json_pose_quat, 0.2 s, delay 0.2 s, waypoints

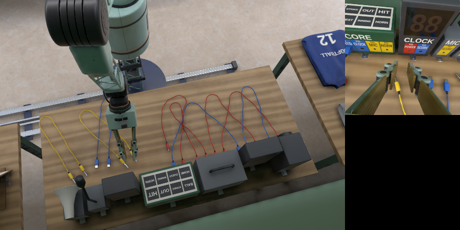R -98 -709 97, -6 -64 -76, -99 10 -1, 29. Base. Camera -7 -1044 1302, 12 37 -92, 97 -25 2
{"arm": {"position": [-0.098, -0.709, 0.097], "rotation": [0.254, 0.628, -0.699, 0.232], "gripper": 0.029}, "base": [0.000, 0.000, 0.000]}

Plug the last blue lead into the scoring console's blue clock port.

{"arm": {"position": [-0.185, -0.684, 0.087], "rotation": [0.256, 0.625, -0.702, 0.228]}, "base": [0.000, 0.000, -0.001]}
